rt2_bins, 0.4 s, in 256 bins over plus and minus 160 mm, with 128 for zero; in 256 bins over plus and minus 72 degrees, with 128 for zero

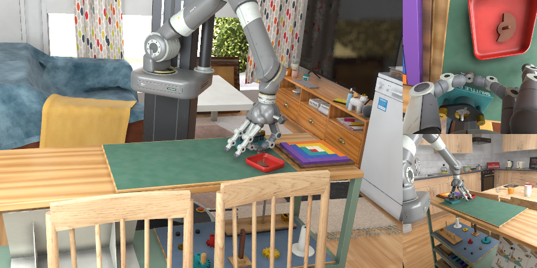R 349 519 864, 3 -3 -100, 72 -69 4, 13, tips 0 -20 158, 30 115 165, 0 16 160, -30 115 165. Base. Camera 1933 750 1494, -90 -26 -35, -29 95 6

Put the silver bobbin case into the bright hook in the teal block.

0 127 128 133 128 128 129 255 128 128 128 128 124 130 128 128 128 128 122 131 128 128 128
